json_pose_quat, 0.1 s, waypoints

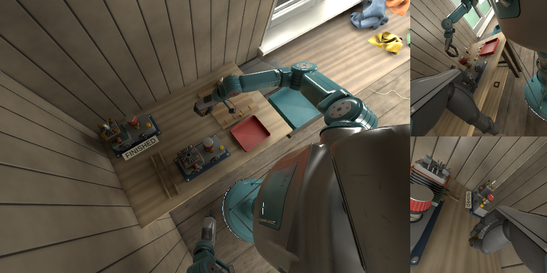R 501 -262 163, 9 4 -100, 88 46 9, 4, tips 15 35 124, 24 51 125, 6 57 125. L 280 183 173, 0 0 -100, -34 94 0, 64, tips 15 7 124, 15 -100 125, 7 -44 75. Base. Camera 303 118 993, 16 -31 -94, -92 -39 -3
{"right": {"position": [0.501, -0.262, 0.163], "rotation": [0.027, 0.516, 0.855, 0.037], "gripper": 0.004, "thumb": [0.015, 0.035, 0.124], "index": [0.024, 0.051, 0.125], "middle": [0.006, 0.057, 0.125]}, "left": {"position": [0.280, 0.183, 0.173], "rotation": [0.000, 0.175, -0.985, 0.000], "gripper": 0.064, "thumb": [0.015, 0.007, 0.124], "index": [0.015, -0.100, 0.125], "middle": [0.007, -0.044, 0.075]}, "base": [0.000, 0.000, 0.000]}

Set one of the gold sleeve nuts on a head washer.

{"right": {"position": [0.493, -0.188, 0.197], "rotation": [0.017, 0.319, 0.946, 0.045], "gripper": 0.000, "thumb": [0.015, 0.048, 0.119], "index": [0.022, 0.047, 0.123], "middle": [0.006, 0.048, 0.121]}, "left": {"position": [0.281, 0.182, 0.173], "rotation": [0.001, 0.173, -0.985, -0.002], "index": [0.015, -0.101, 0.125]}}
